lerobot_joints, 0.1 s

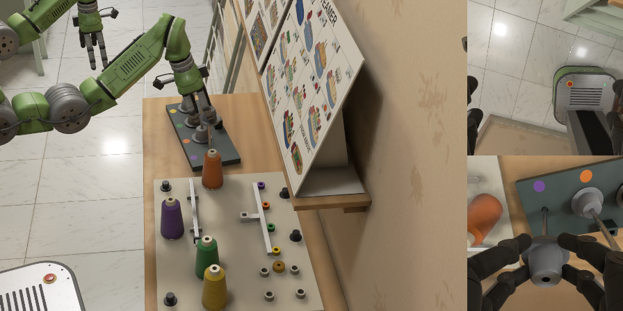R joints -6 5 64 55 45 -137 -21, 611 -173 164, 29 -8 -95, 26 97 0, 24, tips 18 -20 147, 18 20 147, -18 22 147, -18 -22 147. L joints 18 -33 96 54 70 -159 142, 427 309 127, 0 0 -100, 0 -100 0, 126, tips 18 74 147, 18 -74 147, -18 -74 147, -18 74 147. Torso joints 732. Base. Camera 123 -1537 1144, 31 73 -61, 92 -38 1
{"right_j1.pos": -5.5, "right_j2.pos": 4.9, "right_j3.pos": 64.4, "right_j4.pos": 54.6, "right_j5.pos": 45.1, "right_j6.pos": -136.7, "right_j7.pos": -20.7, "right_grip.pos": 19, "right_thumb_x.pos": 18.4, "right_thumb_y.pos": -19.8, "right_thumb_z.pos": 146.8, "right_index_x.pos": 18.4, "right_index_y.pos": 19.8, "right_index_z.pos": 146.6, "right_middle_x.pos": -18.4, "right_middle_y.pos": 22.2, "right_middle_z.pos": 147.0, "right_ring_x.pos": -18.4, "right_ring_y.pos": -21.8, "right_ring_z.pos": 147.0, "left_j1.pos": 17.9, "left_j2.pos": -33.4, "left_j3.pos": 96.4, "left_j4.pos": 53.9, "left_j5.pos": 69.9, "left_j6.pos": -159.2, "left_j7.pos": 141.9, "left_grip.pos": 100, "left_thumb_x.pos": 18.4, "left_thumb_y.pos": 74.0, "left_thumb_z.pos": 146.6, "left_index_x.pos": 18.4, "left_index_y.pos": -74.1, "left_index_z.pos": 146.5, "left_middle_x.pos": -18.4, "left_middle_y.pos": -74.1, "left_middle_z.pos": 146.5, "left_ring_x.pos": -18.4, "left_ring_y.pos": 74.1, "left_ring_z.pos": 146.5, "t1.pos": 732.2, "forward.pos": 0.0, "left.pos": 0.0, "turn_left.pos": 0.0}

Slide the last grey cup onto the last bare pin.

{"right_j1.pos": -5.6, "right_j2.pos": 3.5, "right_j3.pos": 59.9, "right_j4.pos": 57.2, "right_j5.pos": 41.1, "right_j6.pos": -130.6, "right_j7.pos": -24.4, "right_grip.pos": 19, "right_thumb_x.pos": 18.4, "right_thumb_y.pos": -19.9, "right_thumb_z.pos": 146.4, "right_index_x.pos": 18.4, "right_index_y.pos": 20.3, "right_index_z.pos": 146.4, "right_middle_x.pos": -18.4, "right_middle_y.pos": -3.3, "right_middle_z.pos": 137.0, "right_ring_x.pos": -18.4, "right_ring_y.pos": 3.2, "right_ring_z.pos": 137.0, "left_j1.pos": 17.9, "left_j2.pos": -33.4, "left_j3.pos": 96.4, "left_j4.pos": 53.8, "left_j5.pos": 69.9, "left_j6.pos": -159.2, "left_j7.pos": 141.9, "left_grip.pos": 100, "left_thumb_x.pos": 18.4, "left_thumb_y.pos": 74.0, "left_thumb_z.pos": 146.6, "left_index_x.pos": 18.4, "left_index_y.pos": -74.1, "left_index_z.pos": 146.5, "left_middle_x.pos": -18.4, "left_middle_y.pos": -74.1, "left_middle_z.pos": 146.5, "left_ring_x.pos": -18.4, "left_ring_y.pos": 74.1, "left_ring_z.pos": 146.5, "t1.pos": 732.1, "forward.pos": -0.1, "left.pos": -0.1, "turn_left.pos": 0.0}
